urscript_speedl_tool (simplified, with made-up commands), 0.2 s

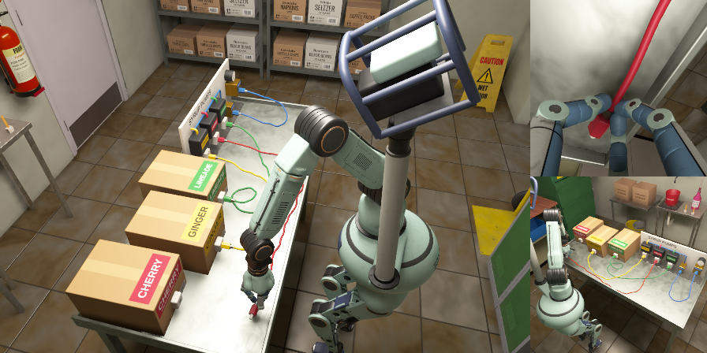R -21 1105 602, 2 99 -12, 93 -6 -37, 3, tips 0 -17 145, 1 2 146, -8 4 142. Base. Camera 1154, 0 69 72, 100 0 0

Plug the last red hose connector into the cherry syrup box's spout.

speedl(in_tool([-0.030, -0.017, -0.090, 0.08, -0.05, 0.67]), a=5)
rq_move(238)
set_thumb([0.000, 0.000, 0.000])
set_index([0.000, 0.000, 0.000])
set_middle([0.000, 0.000, 0.000])
set_base([0.000, 0.000, 0.00])
